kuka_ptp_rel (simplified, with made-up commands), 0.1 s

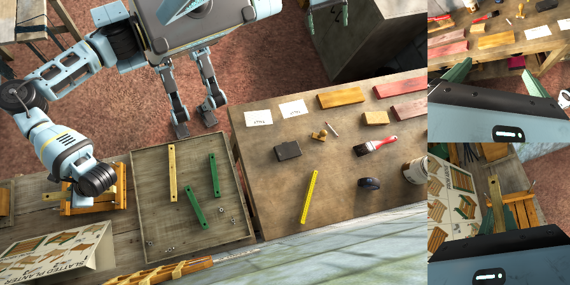R joints 145 71 -116 100 -116 115 130, 448 -583 152, -23 -65 -73, -94 33 0, 21. L joints -6 29 91 137 97 -88 133, 255 520 183, 81 -11 -58, -39 -84 -39, 110. Torso joints 313. Base. Camera 730 -250 964, -28 17 -94, 44 90 3

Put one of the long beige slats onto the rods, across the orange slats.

R: PTP_REL {A1 -0.31, A2 -0.45, A3 0.03, A4 -0.96, A5 -0.09, A6 -0.46, A7 -0.38}
R: GRIP(0.0)
